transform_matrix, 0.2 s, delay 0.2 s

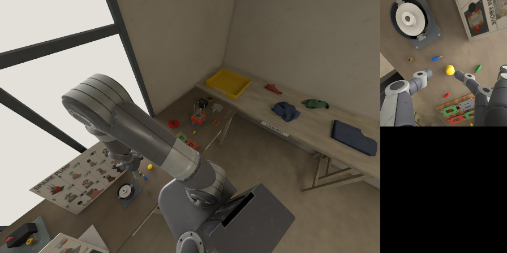R 429 221 946, 3 -1 -100, 96 -28 4, 53, tips 0 -39 176, 30 125 157, 0 37 178, -30 123 159. Base. Camera -1 113 1785, 48 -35 -80, -59 -81 0
matrix: 0.281 0.959 0.034 0.429 0.960 -0.281 -0.010 0.221 0.000 0.036 -0.999 0.946; gripper: 0.053; thumb: 0.000 -0.039 0.176; index: 0.030 0.125 0.157; middle: 0.000 0.037 0.178; ring: -0.030 0.123 0.159
base: 0.000 0.000 0.000

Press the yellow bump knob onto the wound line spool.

matrix: 0.240 0.969 0.053 0.448 0.971 -0.240 -0.014 0.167 -0.001 0.054 -0.999 0.896; thumb: 0.000 -0.040 0.176; ring: -0.030 0.125 0.157
